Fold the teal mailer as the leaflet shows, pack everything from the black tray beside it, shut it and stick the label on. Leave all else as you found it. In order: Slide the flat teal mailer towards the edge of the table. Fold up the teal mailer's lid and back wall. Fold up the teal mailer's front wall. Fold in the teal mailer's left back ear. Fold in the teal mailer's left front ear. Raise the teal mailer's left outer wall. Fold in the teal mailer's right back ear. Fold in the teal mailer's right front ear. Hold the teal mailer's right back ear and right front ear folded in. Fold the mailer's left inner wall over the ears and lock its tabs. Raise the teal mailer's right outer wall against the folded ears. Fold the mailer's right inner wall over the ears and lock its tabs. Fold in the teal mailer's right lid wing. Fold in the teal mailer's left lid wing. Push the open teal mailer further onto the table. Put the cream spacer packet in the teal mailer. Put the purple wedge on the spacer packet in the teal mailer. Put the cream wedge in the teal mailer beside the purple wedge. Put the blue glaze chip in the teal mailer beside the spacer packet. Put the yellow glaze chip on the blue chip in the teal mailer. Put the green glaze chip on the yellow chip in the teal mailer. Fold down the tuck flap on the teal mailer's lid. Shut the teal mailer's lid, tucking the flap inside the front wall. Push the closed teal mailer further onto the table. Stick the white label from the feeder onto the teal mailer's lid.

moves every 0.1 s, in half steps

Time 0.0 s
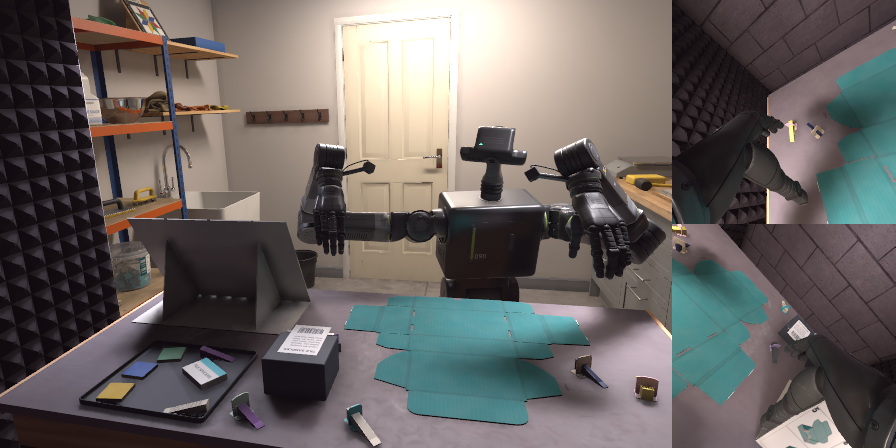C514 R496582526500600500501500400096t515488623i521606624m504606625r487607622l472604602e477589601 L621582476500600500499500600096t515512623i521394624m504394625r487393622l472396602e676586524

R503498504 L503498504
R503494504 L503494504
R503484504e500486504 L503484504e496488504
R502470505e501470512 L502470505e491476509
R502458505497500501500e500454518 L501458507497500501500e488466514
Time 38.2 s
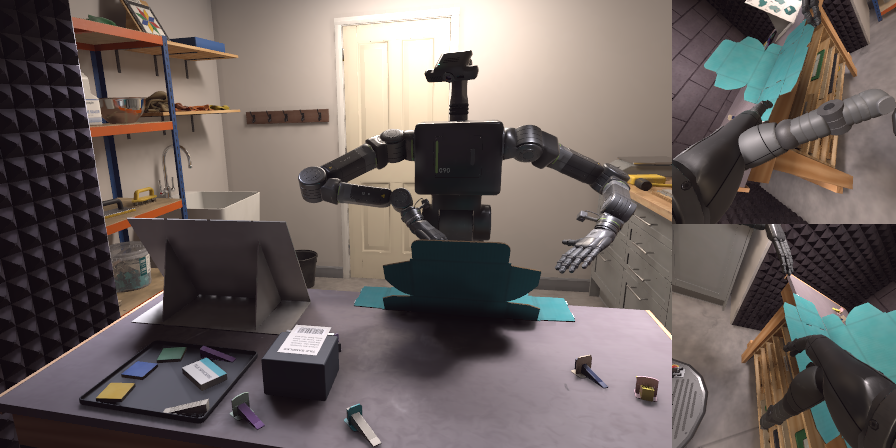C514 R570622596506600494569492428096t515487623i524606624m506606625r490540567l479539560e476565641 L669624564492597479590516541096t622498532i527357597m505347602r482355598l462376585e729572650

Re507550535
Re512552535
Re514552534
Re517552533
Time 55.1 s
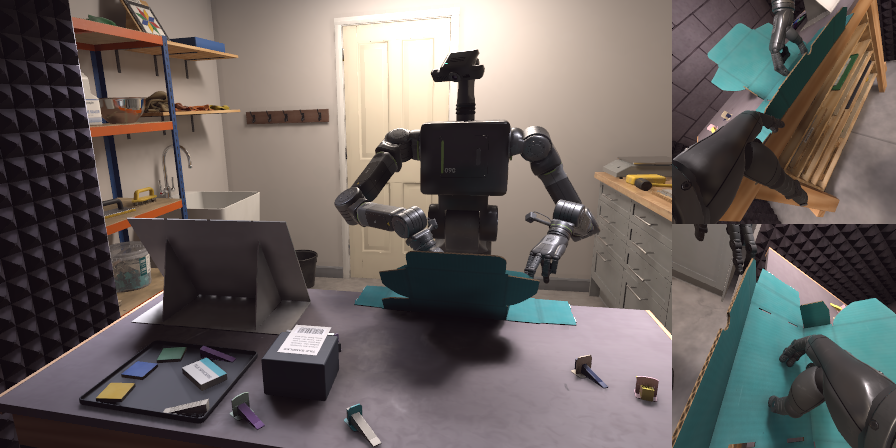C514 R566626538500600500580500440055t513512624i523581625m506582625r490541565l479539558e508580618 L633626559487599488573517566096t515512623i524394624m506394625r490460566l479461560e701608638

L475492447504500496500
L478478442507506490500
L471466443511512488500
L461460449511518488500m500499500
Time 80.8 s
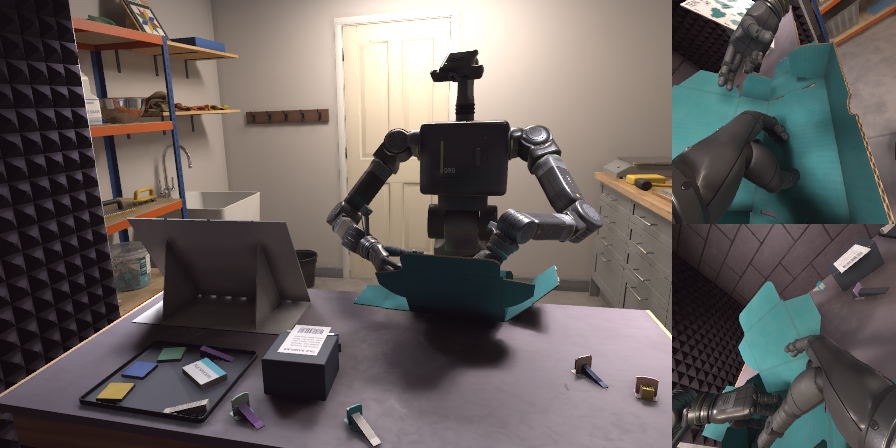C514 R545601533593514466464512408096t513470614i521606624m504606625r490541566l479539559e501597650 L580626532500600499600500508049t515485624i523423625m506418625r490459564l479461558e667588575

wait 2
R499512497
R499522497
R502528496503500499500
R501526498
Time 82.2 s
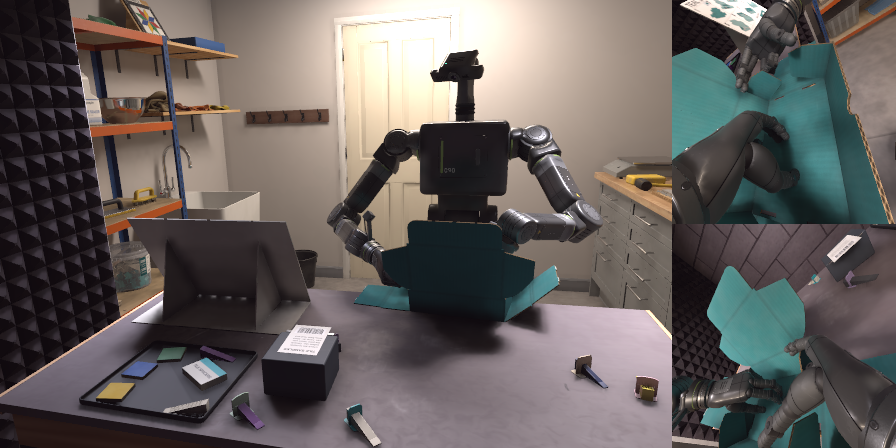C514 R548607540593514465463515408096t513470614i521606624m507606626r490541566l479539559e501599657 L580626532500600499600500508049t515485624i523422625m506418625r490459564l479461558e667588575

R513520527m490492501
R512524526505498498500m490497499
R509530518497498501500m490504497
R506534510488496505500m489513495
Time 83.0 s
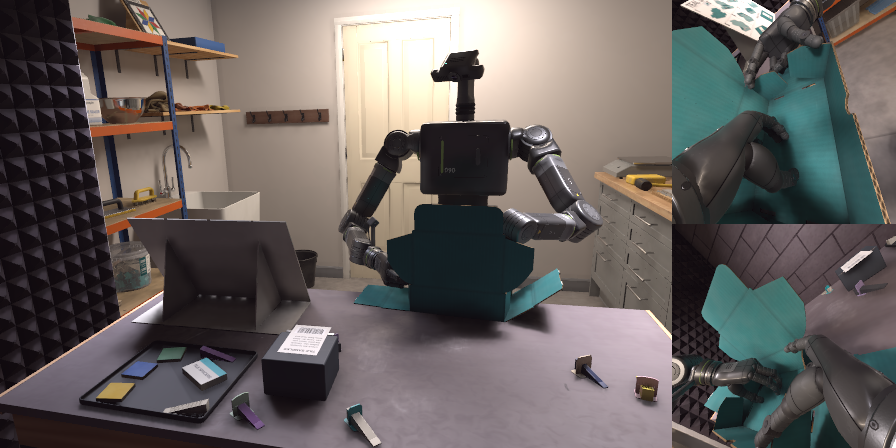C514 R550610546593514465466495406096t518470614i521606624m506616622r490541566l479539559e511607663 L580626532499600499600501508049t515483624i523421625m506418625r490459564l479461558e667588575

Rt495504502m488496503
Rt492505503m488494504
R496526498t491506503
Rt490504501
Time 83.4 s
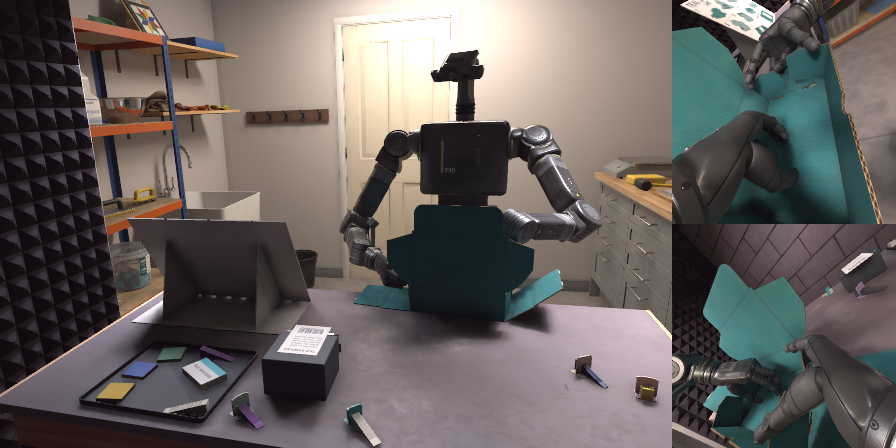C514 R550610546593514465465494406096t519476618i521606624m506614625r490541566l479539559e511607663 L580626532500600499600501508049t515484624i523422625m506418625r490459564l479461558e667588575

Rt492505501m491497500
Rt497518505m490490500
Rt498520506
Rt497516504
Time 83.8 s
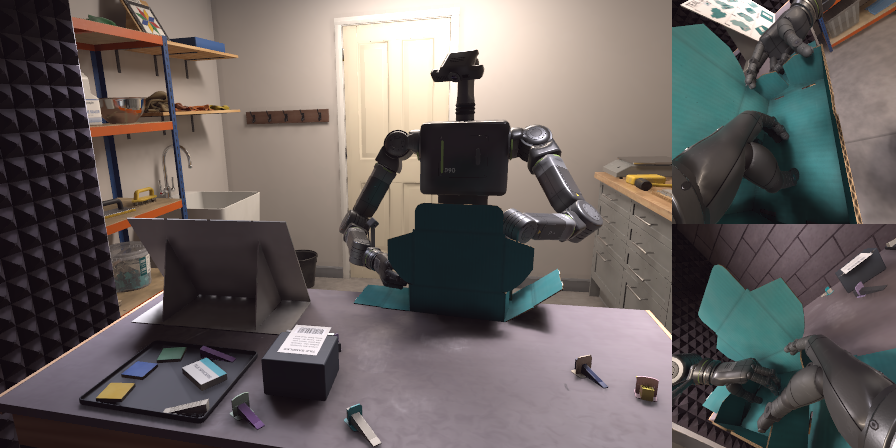C514 R550610546592514465465494406096t519485621i521606624m507609625r490541566l479539559e511607663 L580626532500600499600501508049t515484624i523422625m506418625r490459564l479461558e667588575

Rt497510503
Rt497508502
Rt497509503
Rt498510502
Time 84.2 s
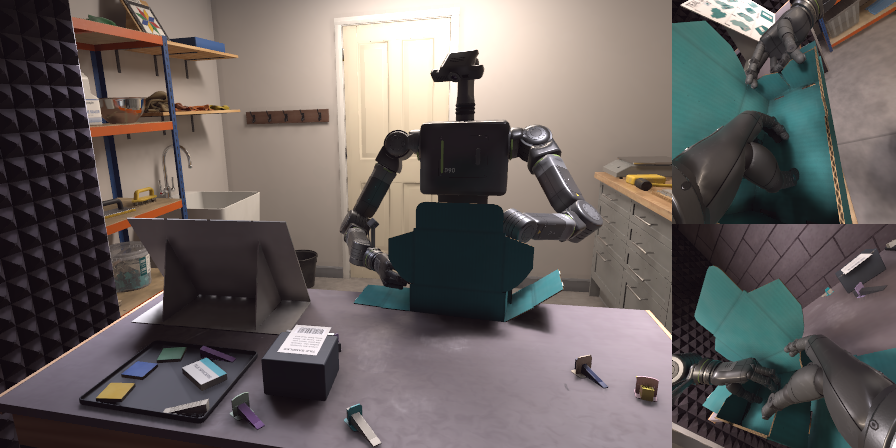C514 R550611546592514464465494407093t517498625i521606624m507605625r490541566l479539559e511608663 L580626532499600499600501508049t515484624i523422625m506418625r490459564l479461558e667588575

hold
hold
R499528497503498499500
R499532497495496502500
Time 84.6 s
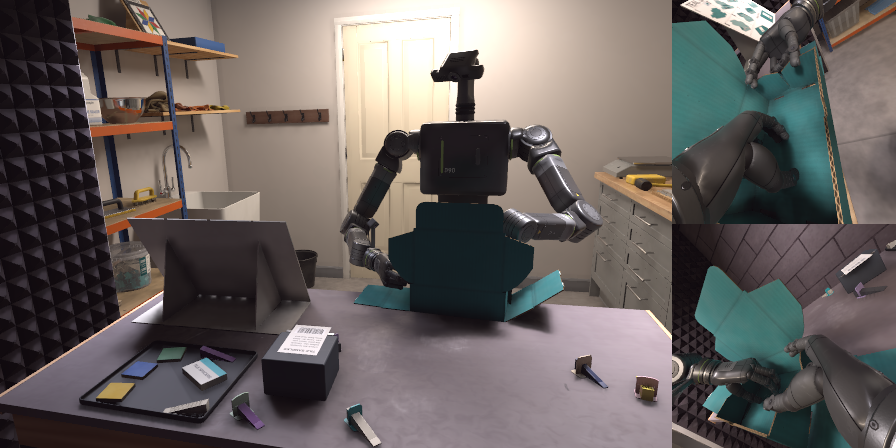C514 R550611546592514464465493407083t518507627i521606624m507605625r490541566l479539559e512608663 L580626532499600499600501508049t515484624i523422625m506418625r490459564l479461558e667588575

R501532498
Rt495500500
hold
hold
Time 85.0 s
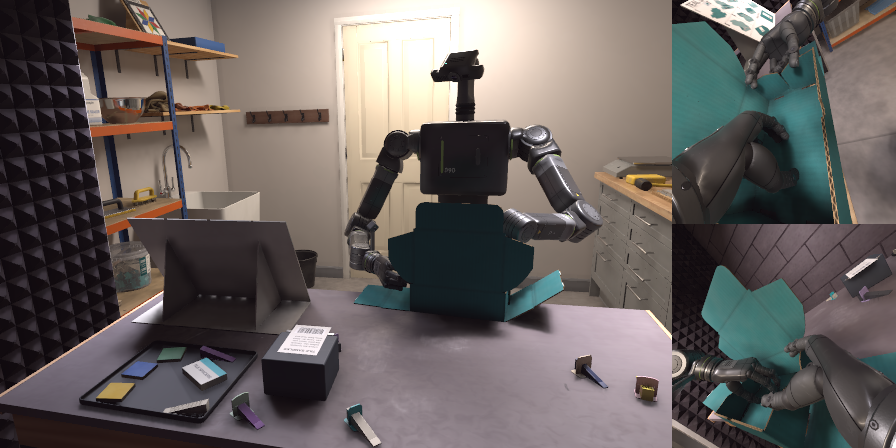C514 R550611546593513465466487407081t523510627i521606624m506605625r490541566l479539559e515610662 L580626532500600499600501508049t515484624i523422625m506418625r490459564l479461558e667588575

hold
Rt493496496m496500500
Rt493497496m493500500
Rm491499500
hold
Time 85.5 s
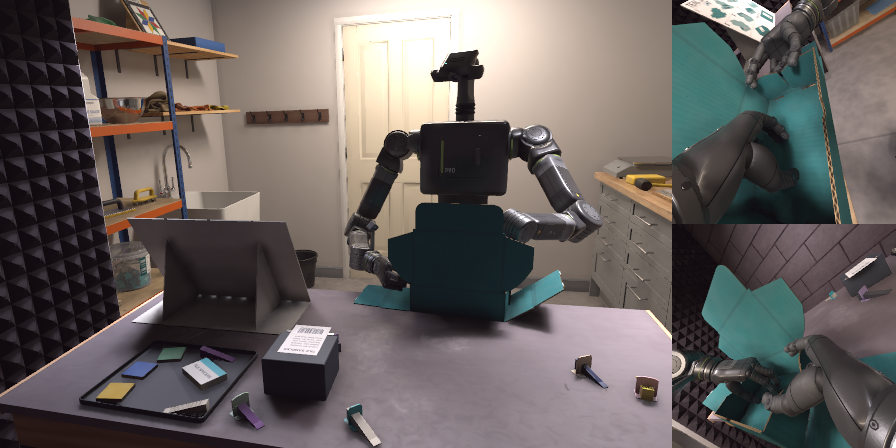C514 R549612546593513465466488407079t524512624i521606624m508606625r490541566l479539559e515610662 L580626532500600499600501508049t515484624i523422625m506418625r490459564l479461558e667588575

R502526501
Rm490498500
hold
hold
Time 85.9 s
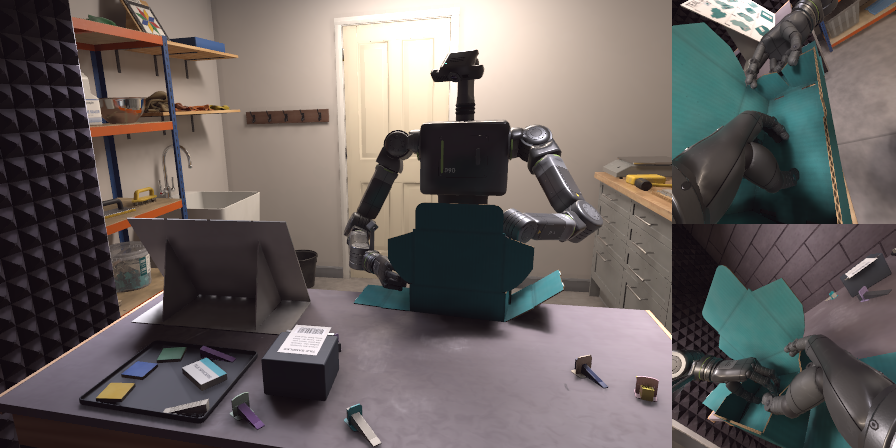C514 R549612546593513465466488407080t524511623i521606624m507605625r490541566l479539559e515610662 L580626532499600499600501508049t515484624i523422625m506418625r490459564l479461558e667588575

hold
L504500497503504499500
L502470492503508499500
L506432492e507468477
L517404493t500502500m500499501r500500502l500500502
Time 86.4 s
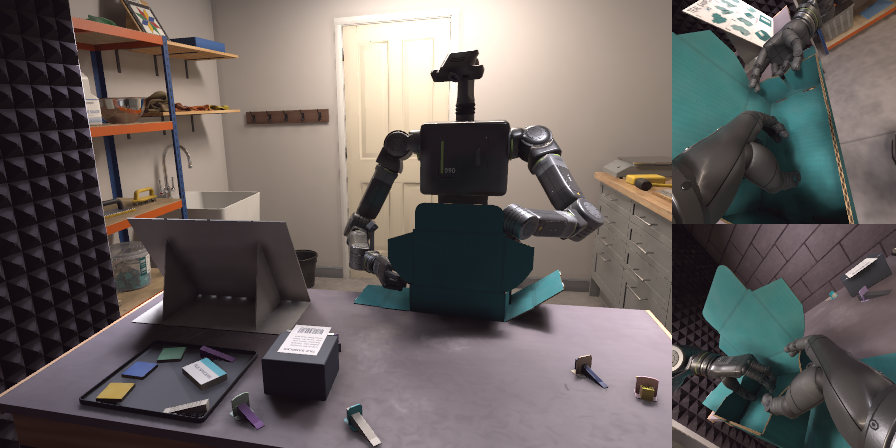C514 R549612546593513465466488407080t524510623i521606624m507605625r490541566l479539559e515610663 L580623532500600500600500505054t515487625i523418626m506418625r490459564l479461558e667585573

L536400496500498500500i500499500
L552408495500496500500m500499500
L573422488
L589440482501498498500
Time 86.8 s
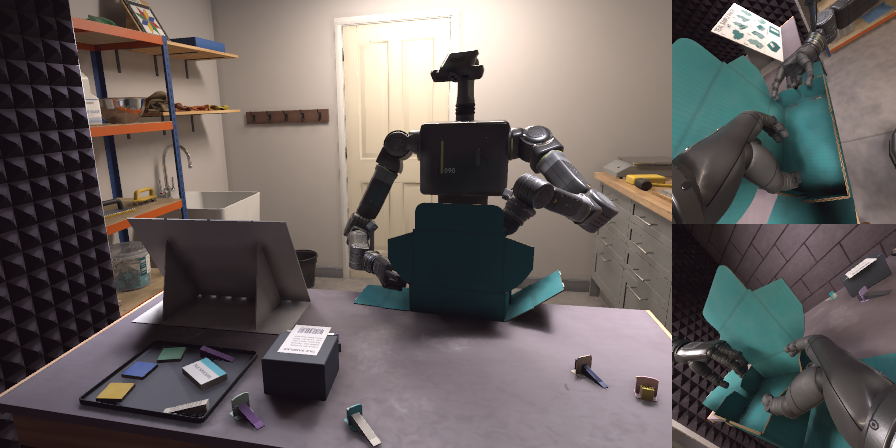C514 R549612546593513465466488407080t524510623i521606624m507605625r490541566l479539559e515610662 L590602531500600499600500506057t515489625i523417626m506417625r490459566l479461560e675578570

L602462475
L608476472
L611486471
L602488471
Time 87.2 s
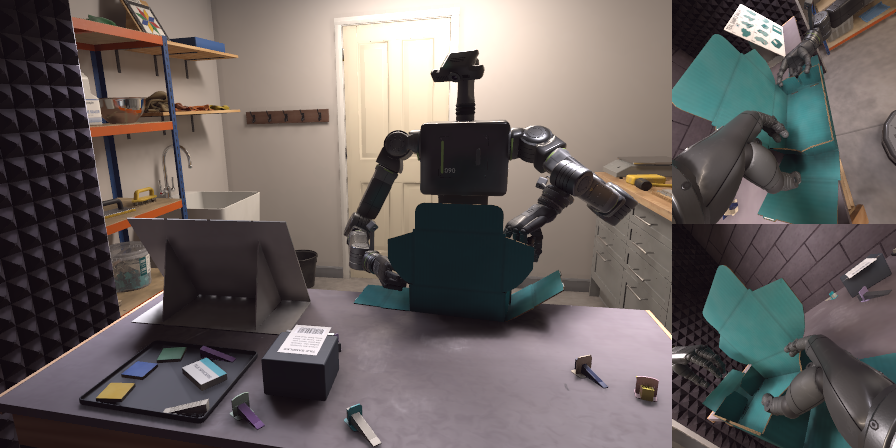C514 R549611546593513465466488407080t524510623i521606624m507605625r490541566l479539559e515610662 L611596526500600499600500507057t515489625i523417626m506417625r490459566l479461560e689574572

L566494480
L528496489
hold
L496500498500498500500
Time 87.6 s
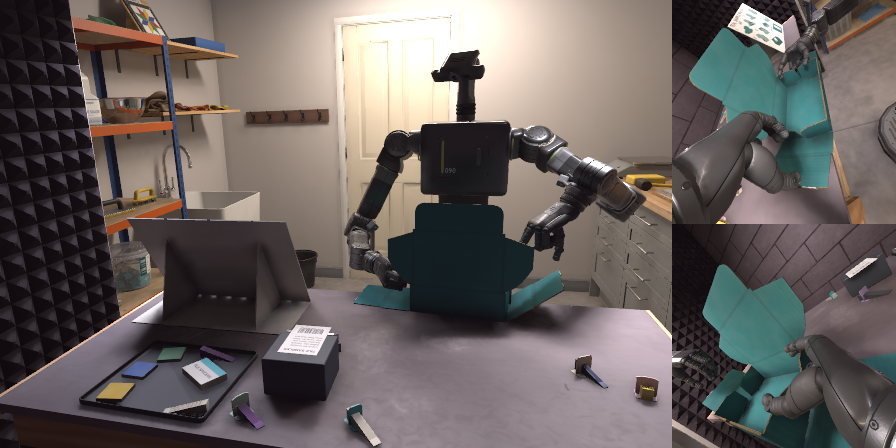C514 R549612546593514465466488407080t524510623i521606624m507605625r490541566l479539559e515610662 L620595524500600500600500507057t515489625i523417626m506417625r490459566l479461560e694573574

hold
hold
hold
hold
hold
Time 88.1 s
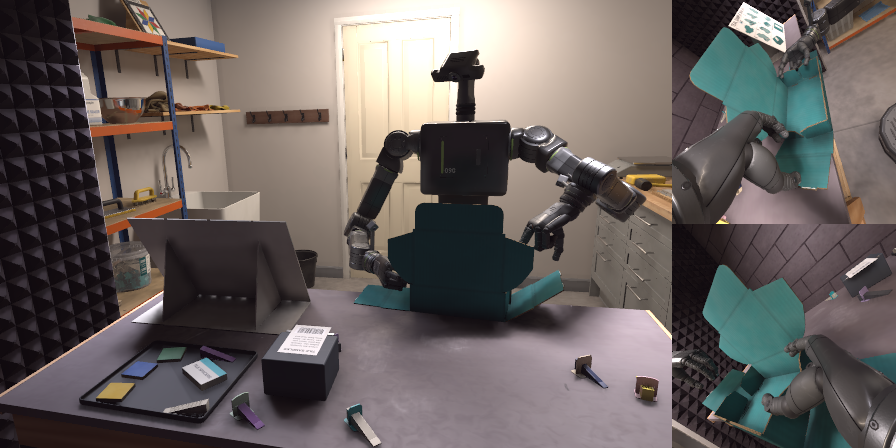C514 R549611546593513465466488407080t524510623i521606624m507605625r490541566l479539559e515610662 L620595524500600499600500507057t515489625i523417626m506417625r490459566l479461560e694573574

L498502495
L496502494
hold
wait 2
Lt500501500i500499500
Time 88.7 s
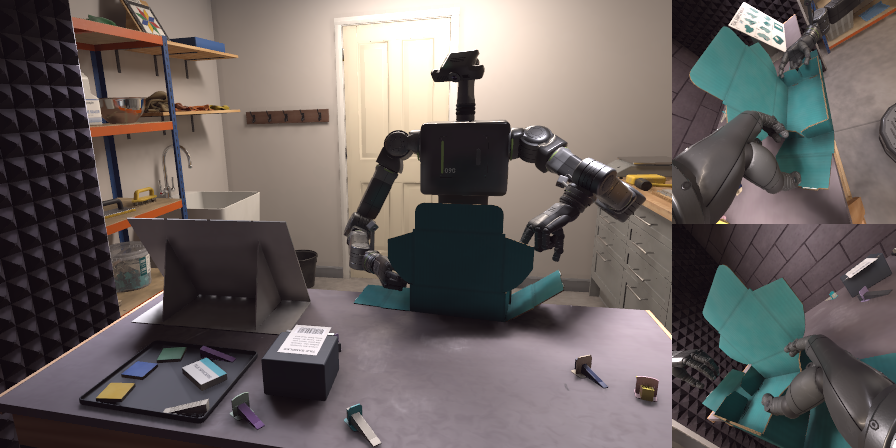C514 R549611546593513465466488407080t524510623i521606624m507605625r490541566l479539559e515610662 L620595524500600499600500507057t515489625i523417626m506417625r490459566l479461560e694573574

Lt500506501i500493501m500496501r500500503l500501501
Lt500514501i499488501m500489501r500501523l502503513
Lt500519499i498482499m499482500r498477549l499491537
Lt500517497i498484497m498481499r497445551l494458546
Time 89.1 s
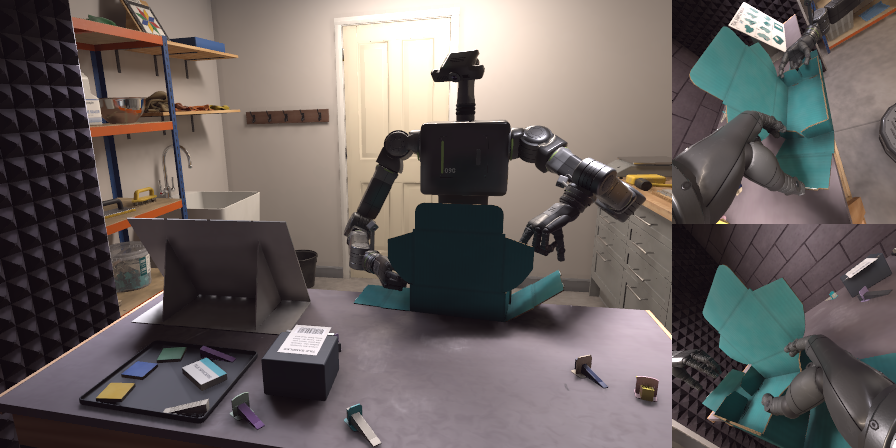C514 R549611546593513465466488407080t524510623i521606624m507605625r490541566l479539559e515610662 L620595524500600499600500507088t515505625i522401626m505403626r489452604l479461587e694573574

Lr497442532l491438530
Lt500505499r500460508l494450508
Li500499500r501482498l499471493
Lr501489498l500488494
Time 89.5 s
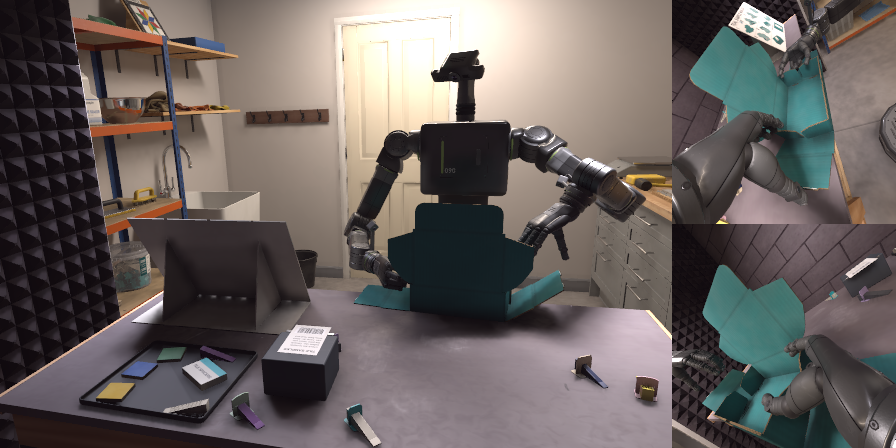C514 R549611546593513465466488407080t524510623i521606624m507605625r490541566l479539559e515610662 L620595524500600499600500507096t515512623i521394624m504394625r488399622l472400605e694573574

Lr500493499
Li501485493m500485496r499487496l498494496
Li502489495m500480494r497481492l495489492
Li503491496m500480493r496481491l494491494
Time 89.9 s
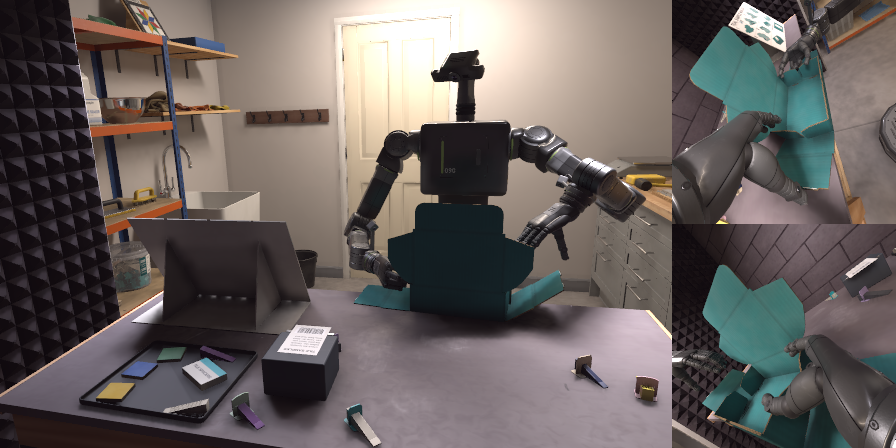C514 R549611546593513465466488407080t524510623i521606624m507605625r490541566l479539559e515610662 L620595524500600499600500507096t515512623i523383619m504378621r486380617l469389598e694573574

Li503492495m500481490r497482490l494491493
Li502491494m500484491r498483488l496493493
Lm500488493r498484487
Li500493495m501492495r499488489l498495495
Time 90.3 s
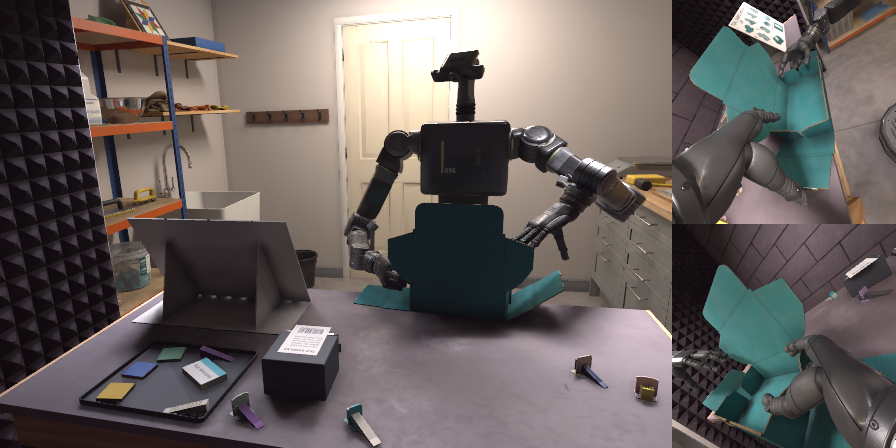C514 R549611546593513465466488407080t524510623i521606624m507605625r490541566l479539559e515610662 L620595524500600499600500507096t515512623i525378616m504359611r483359602l464383592e694573574

Li500493495m501494496l498495495
Li500493495m500494497l498495495
Li501493495m500495497l498496494
Li501493495m500495497l499497496
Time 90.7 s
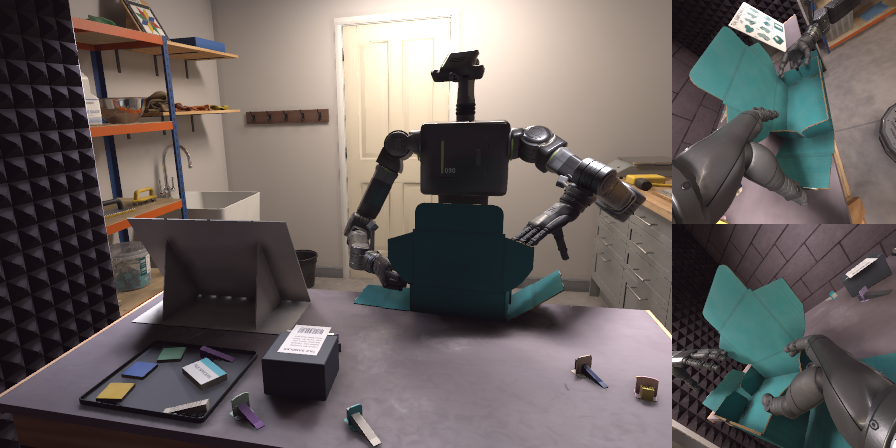C514 R549611546593513465466488407080t524510623i521606624m507605625r490541566l479539559e515610662 L620595524500600499600500507096t515512623i525372612m504352607r483355598l462377586e694573574

Li501493494m500495495l500499498
Li501493494m500496496
L506500496i501494494
R501528498 L543498486501506498500i501494494
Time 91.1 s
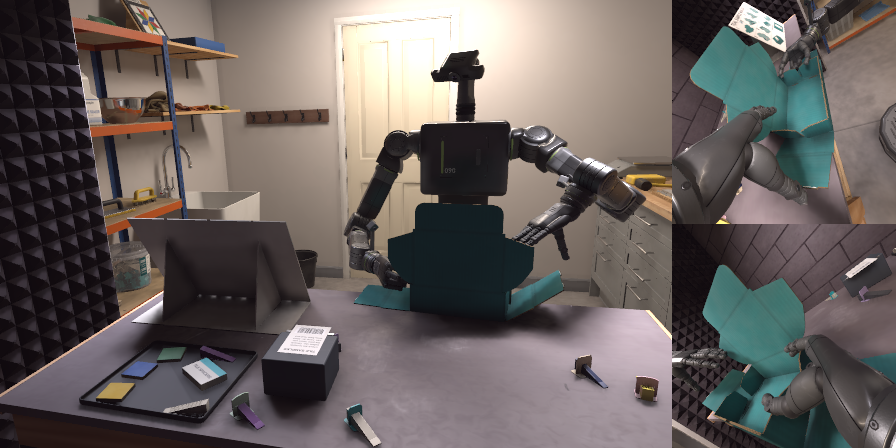C514 R549612546593513465466488407080t524510623i521606624m507605625r490541566l479539559e515610662 L620595524500600499600500507096t515512623i526365607m504347602r483355598l462377585e694573574

L584496475501510498500i501494494
R501526498 L610496468502512496500i500494494
L618496465500512496500i500494494
L615496466500512496500i500494493
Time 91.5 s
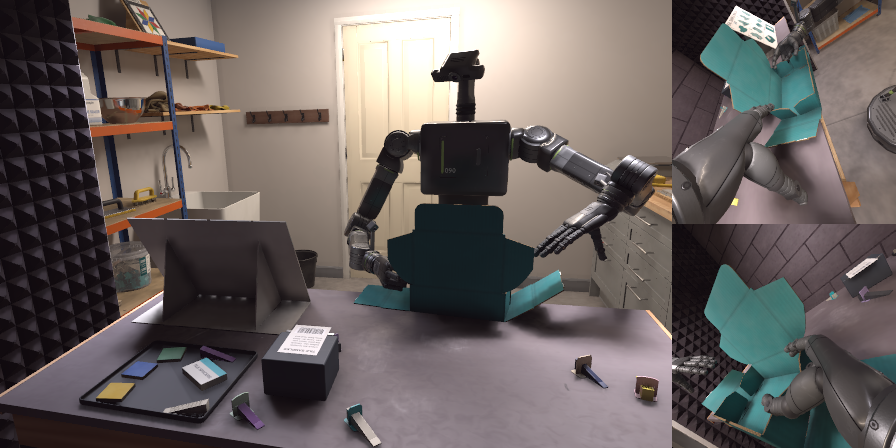C514 R549611545593514465466487407081t524510623i521606624m507605625r490541566l479539559e515610662 L642594518502600499600498499096t515512623i526359600m504347602r483355598l462377585e701569576

R500528500 L611500466500512496500
L590524472502512496500
L567552473501512498500
L543586477501510498500
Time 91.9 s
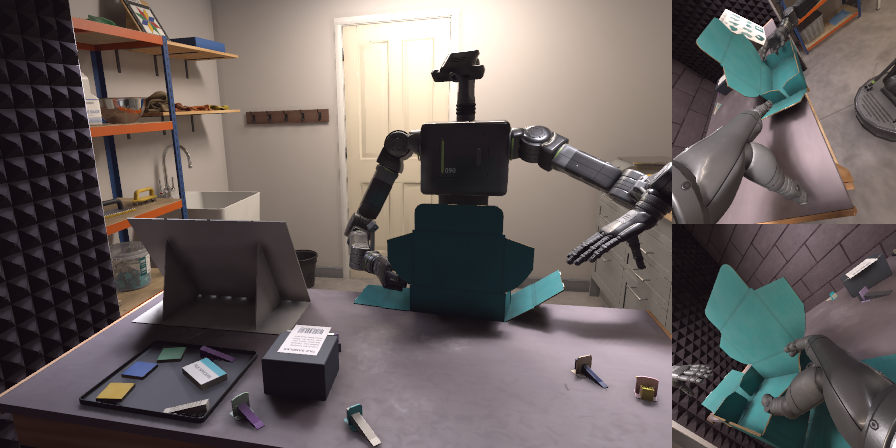C514 R549612545593514465466487407081t524509623i521606624m507605625r490541566l479539559e515610662 L659599513503600500600497492096t515512623i527355596m504347602r483355598l462377585e705567577

L519604480501510498500
L482600495499508497500
L453580510500506500500e484530505
L443534516499502506500
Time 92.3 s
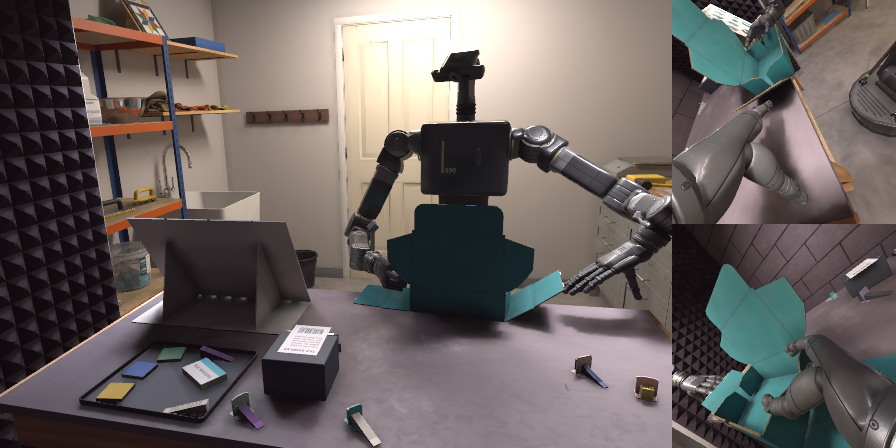C514 R549612545593514465466487407081t524509623i521606624m507605625r490541566l479539559e515610662 L656618513503600500599497486096t515512623i527355596m504347602r483355598l462377585e701573578

L451492513502500514500
L457470510503500517500
L456470511504500518500
L453476512503502517500
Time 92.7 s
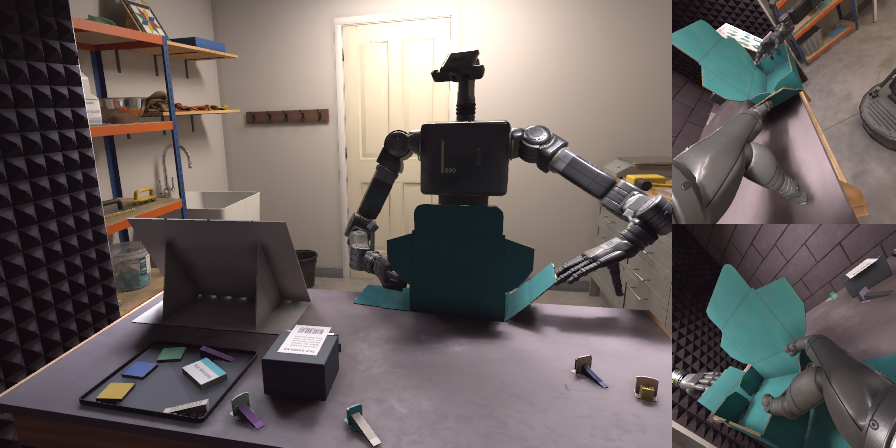C514 R549612545593514465466487407081t524509623i521606624m507606625r490541566l479539559e515610662 L647614516491600501599509486096t515512623i527355596m504347602r483355598l462377585e701575579

L452480511502502519500
L449484512503504517500
L447488511504504515500m500499499
L446492513503504513500
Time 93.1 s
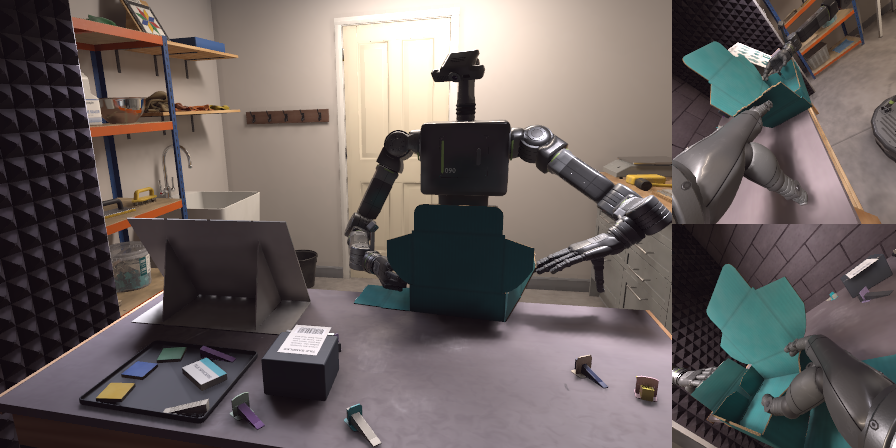C514 R549612545593514465466487407081t524509623i521606624m507606625r490541566l479539559e515610662 L639611518482598503597518484096t515512623i527355596m504347602r483355598l462377585e699577579

L446494513502502510500m500499500
L445494515503500508500m500500501
L448496514503500508500
L464498509m500500499
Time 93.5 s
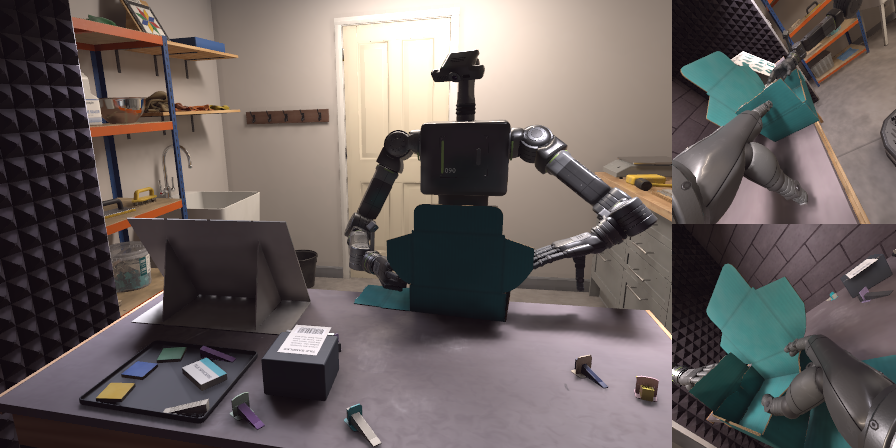C514 R549612545593514465466487407081t524509623i521606624m507606625r490541566l479539559e515610662 L629610521476597504595525484096t515512623i527355596m504347603r483355598l462377585e696580579

Lm500496494
Lm500494492
Lm500494492
Lm500494492
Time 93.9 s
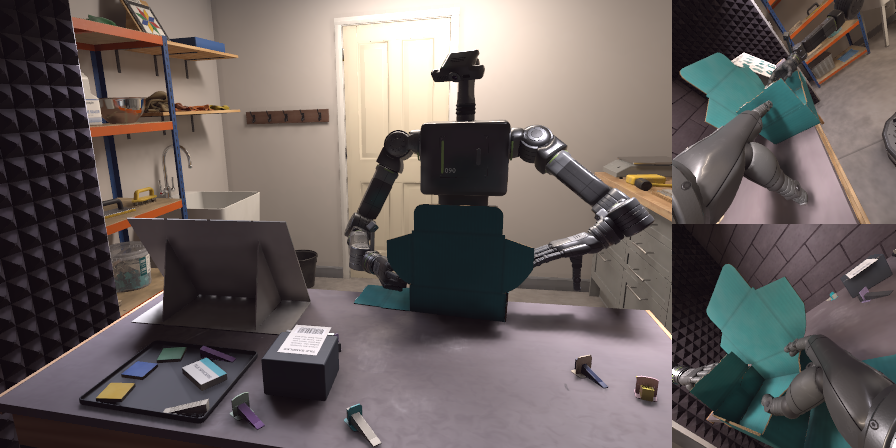C514 R549612545593514465466487407081t524509623i521606624m507606625r490541566l479539559e515610662 L627610522475597504595526484096t515512623i527355596m504345600r483355598l462377585e695581579

Lm501494492
L495500502500504504500t500493501i496526522m500542524r505544524l508517516
L490500506502508514500t500488501i494549529m500563528r505550524l510527522
L482504504504514522500t500486501i495546524
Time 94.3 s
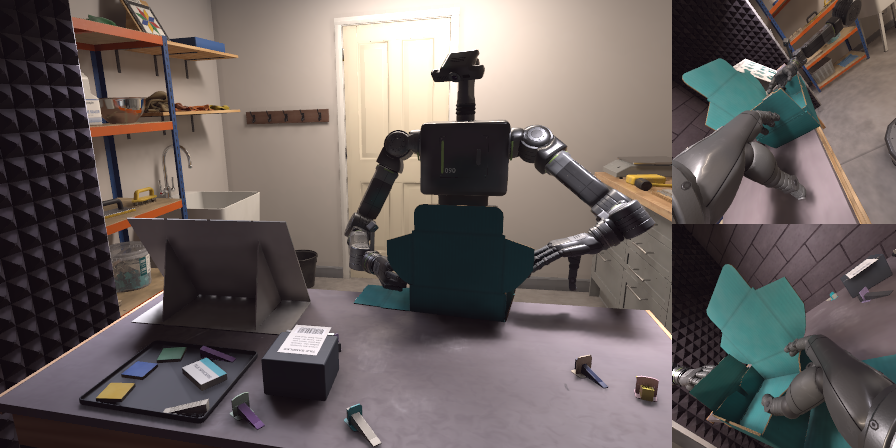C514 R549612545593514465466487407081t524509623i521606624m507606625r490541566l479539559e515610662 L626609523471596505594529481096t515507624i523379617m504379622r487389619l468390598e695581579

L473506495507516526500r501517502
L466508492508512529500i500513501m500509500r500511500l502506503
L463506497510506530500i500513500m500510500r500512500l501508503
L463506506508502529500t500497498i500512500m500512500r500512500l501511503
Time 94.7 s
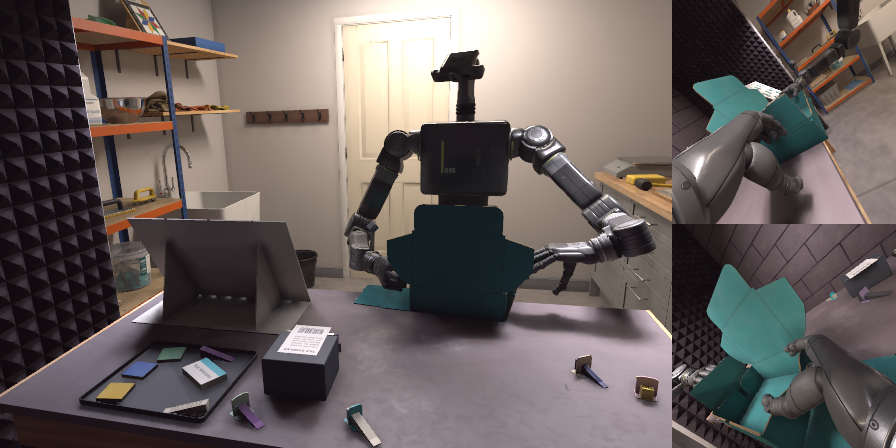C514 R549612545593514465466487407081t524510623i521606624m507606625r490541566l479539559e515610662 L619610523452586514583550476069t515496625i521414625m504412625r488414621l473408608e687585578

L462504510507500526500t500493499i500505500m500510500r500505500l500510502
L461504512508500524500t500491500i500504500r500504500
L461504512508500524500t500497500i500504500m500501500l500503500
L462504510507500521500t501482499i500513499m500505500
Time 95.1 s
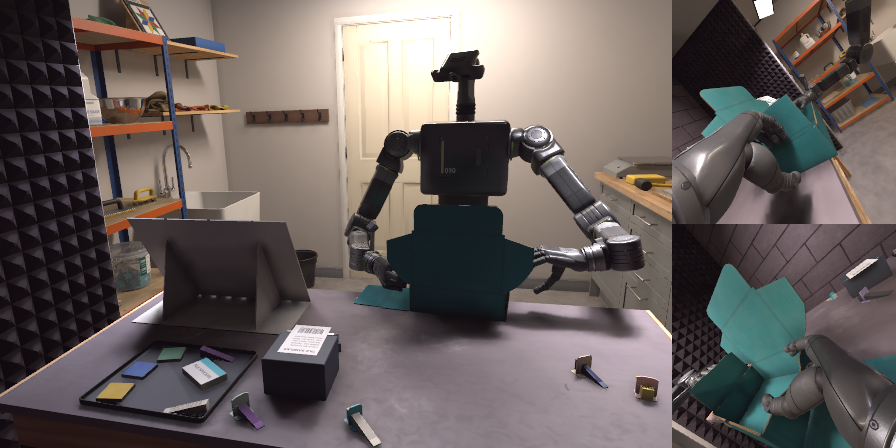C514 R549612545593514465466487407081t524510623i521606624m507606625r490541566l479539559e515610662 L611611526438576518573565479054t515488624i521420625m504420625r488419621l473417610e683589580

L464504509506500519500t502467493i500519497m500510498
L470504507504500513500t499500500i500497500m500499500e485510504
L470508507504500511500
L470506505502500505500t499520503m499491502
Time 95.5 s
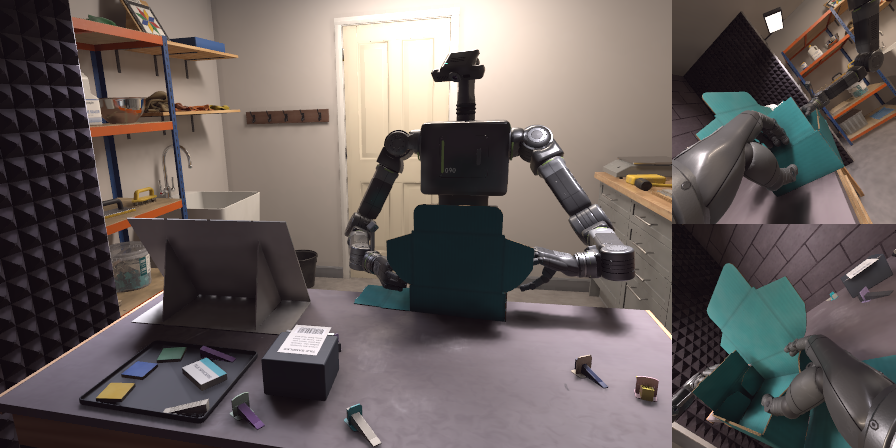C514 R550612545593514465466487407081t524510623i521606624m507606625r490541566l479539559e515610662 L607611527430569519566572481040t515482624i521430624m504424624r488420621l473417610e679592581

L464500504i500488502m499492502
L459494502499500497500i500487502m499492502
L456492503498500495500i500486502m499492502
L463494502498500495500i500485501
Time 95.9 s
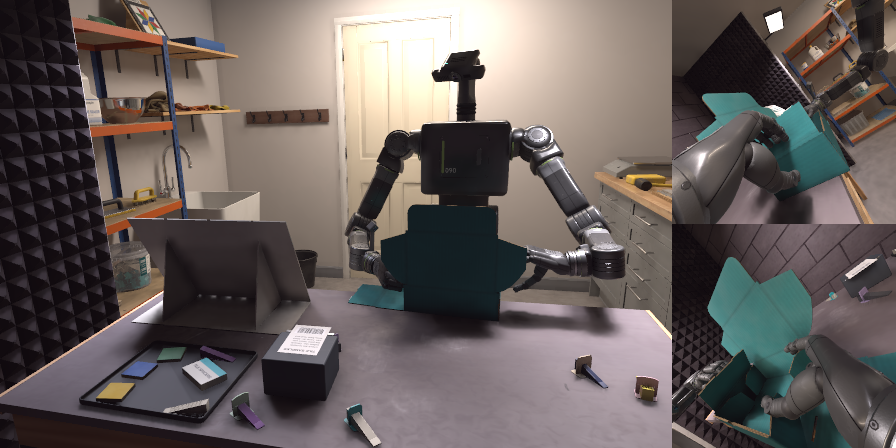C514 R549612545593514465466487407085t523508623i521606624m507610624r490541566l479539559e515610662 L601609528431570519567572481053t515487624i521421626m503416626r488420621l473417610e677592581

L478498500i501487500m500497501
Lm501503500
Li500501500m501503500
Li500506500
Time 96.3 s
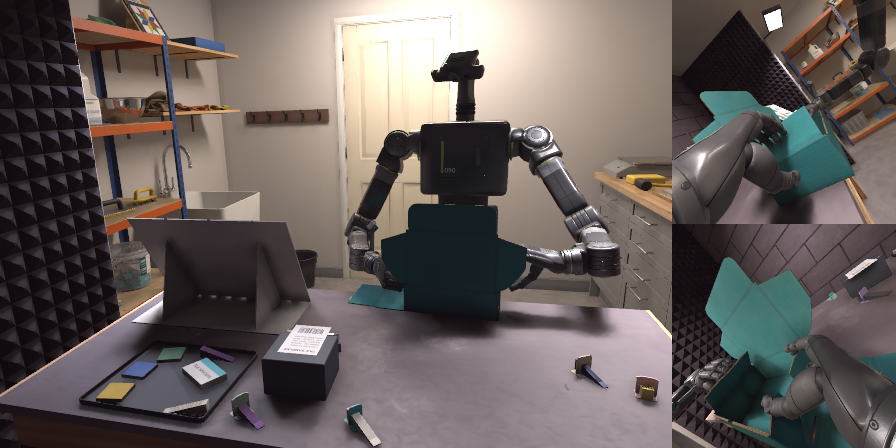C514 R549612545593514465466487407083t523509623i521606624m507608624r490541566l479539559e515610662 L599609528431570519567571481057t515487624i521413625m504418626r488420621l473417610e676592580

Li500507500m500503499
Li500505500
Rm494495502
R503528504m492492502 Li500504500
Rm490489502 L496506500500500496500m500499500
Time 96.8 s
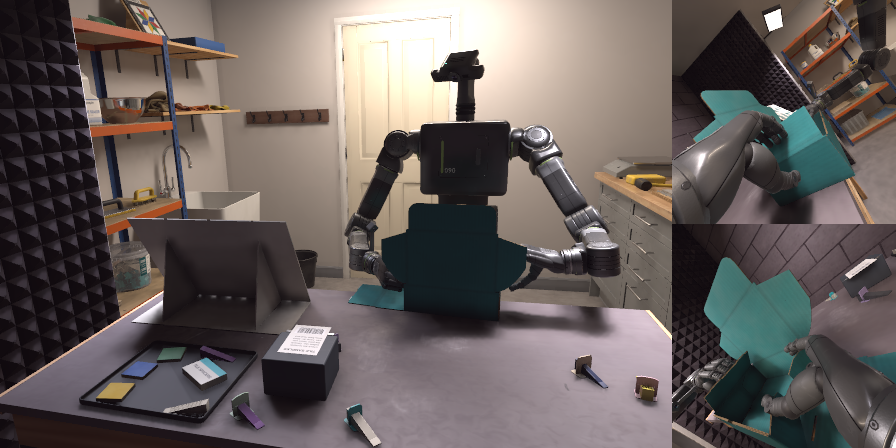C514 R549612545593513465466487407082t524509623i521606624m508607625r490541566l479539559e515610662 L599609528431570519567571481054t515487624i521417625m504420625r488420621l473417610e676592580

R504528502m490488502 L490510502i500505500
L487514504499500493500
Rm491493501 L482514504496500489500i500505500
L479512505496500485500m500500501
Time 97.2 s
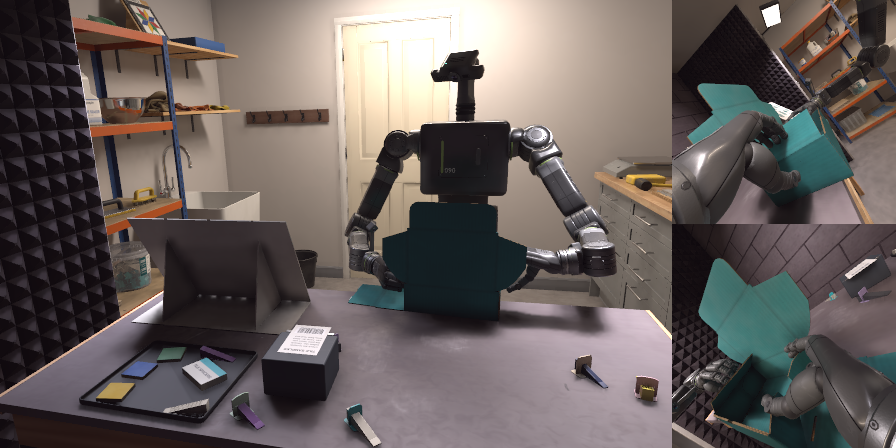C514 R549612545592513464466487407080t524509623i521606624m508602626r490541566l479539559e516610662 L597610528433572518570569480052t515487624i521420625m504420625r488420621l473417610e675593581

L479508505496500482500
L482506504496500485500
L488504501
hold
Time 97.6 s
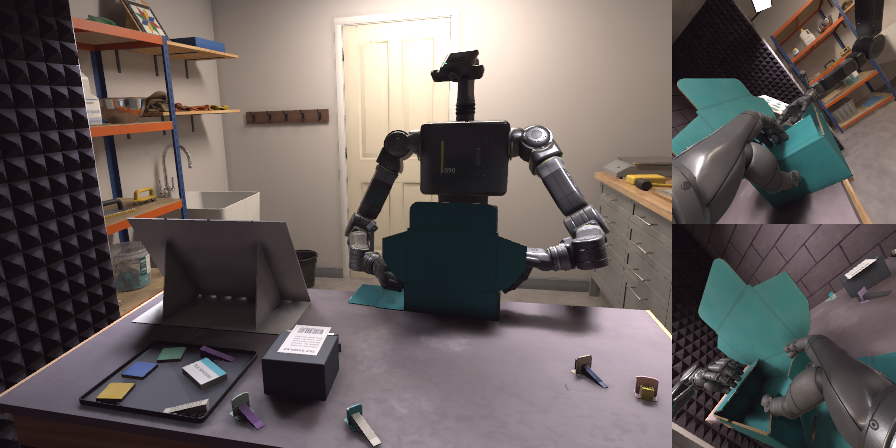C514 R549612545592513464466487407079t524509623i521606624m508601626r490541566l479539559e516610662 L595612530440578517575562479051t515487624i521422625m504420626r488420621l473417610e675592580

Li500499500
hold
Li499498500
R504526502
R504524502 Li500498500
Lm500500499
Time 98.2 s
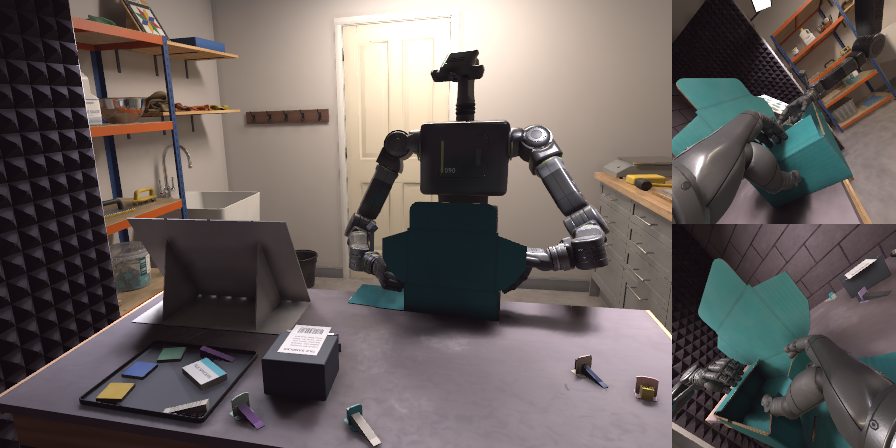C514 R549612545592513464466487407079t523509623i521606624m508601626r490541566l479539559e515610662 L594612529440578517575562479052t515487624i520420625m504420625r488420621l473417610e675592580

hold
hold
hold
L494500499496498485500m500501501
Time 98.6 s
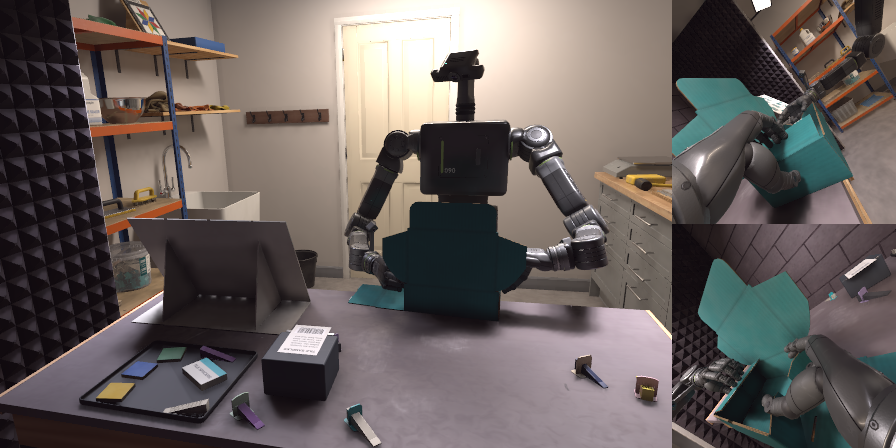C514 R549612545593513464466487407079t523509623i521606624m508601626r490541566l479539559e515610662 L594612529440578517575562479053t515487624i521420625m504419624r488420621l473417610e675592580

L488498501492498471500
L486498502489500463500
L488500501491500464500
L488502501491500464500
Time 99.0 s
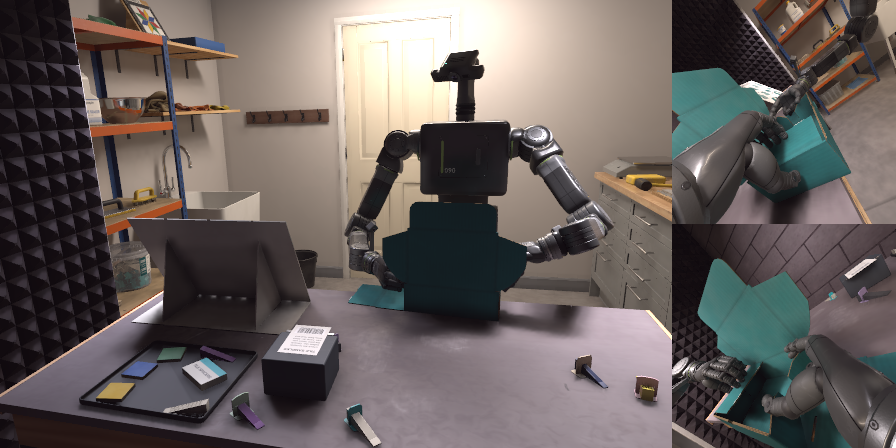C514 R549612545592513464466487407079t523509623i521606624m508601626r490541566l479539559e515610662 L593612530458590511587544476052t515487624i521420625m504420625r488420621l473417610e676588577

L488504501490500466500
L488508501490500466500e494470477
L488510501491500464500
L491514500491500464500
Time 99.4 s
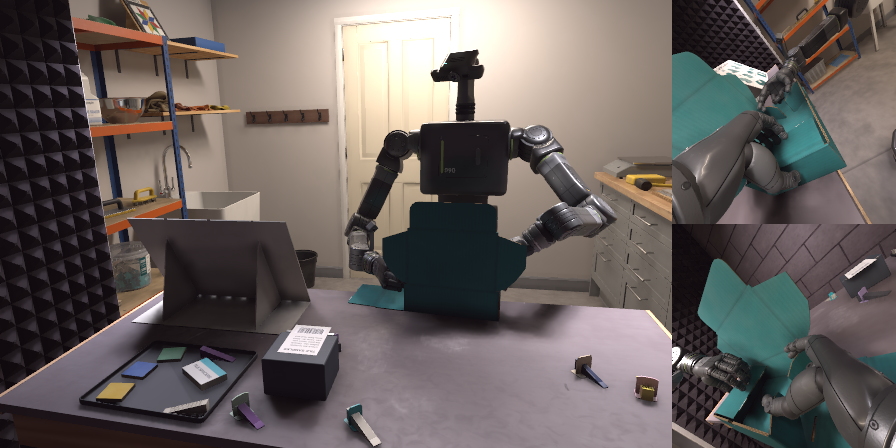C514 R549612545593513464466487407079t523509623i521606624m508601626r490541566l479539559e515610662 L592613530480598505594521474052t515487624i521420625m504420625r488420621l473417610e675583573

L491520500490500466500m500499501
L494524499493500474500
L496526498496500482500
L501520498498500490500
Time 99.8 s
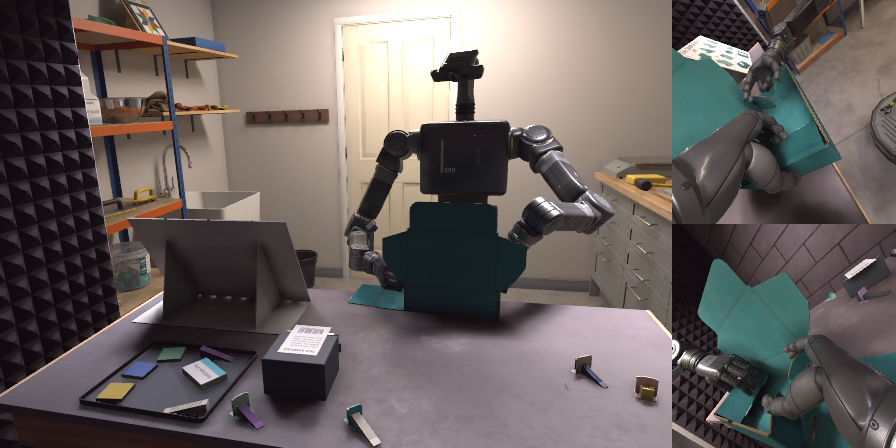C514 R549612545593513464466487407079t523509623i521606624m508601626r490541566l479539559e515610662 L591616530497600500596503474053t515487624i521420625m504419626r488420621l473417610e671580570

hold
Lm500501500
hold
Lm500501499
L501504498500502500500t500495500i500505500r500505500l500503500
L503508499500506500500
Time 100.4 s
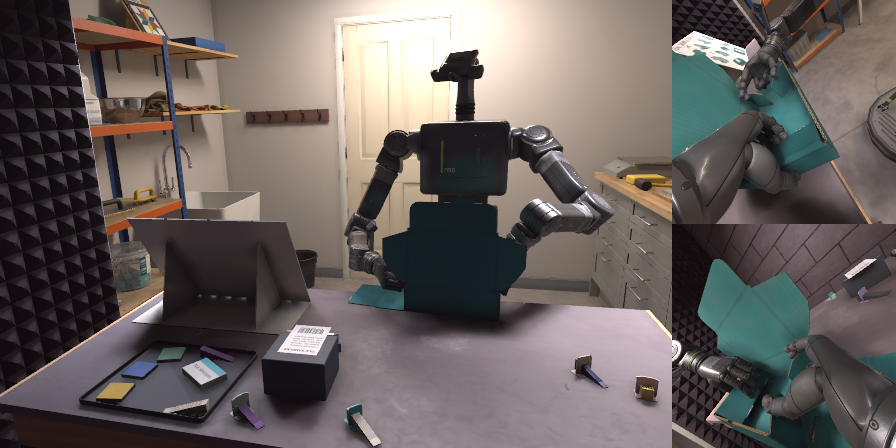C514 R549612545593513464466487407079t523509623i521606624m508601626r490541566l479539559e515610662 L591618530500600500596500473052t515486624i521420625m504418625r488420621l473418610e671580570

L505512498501508498500t500495500i500501500m500501500r500505500l500503500
L507516499t500493499i500503500m500502500l500503500
L506516496i500503500r500501500
L506516496t500494499i500506499m500503500r500501500l500504500
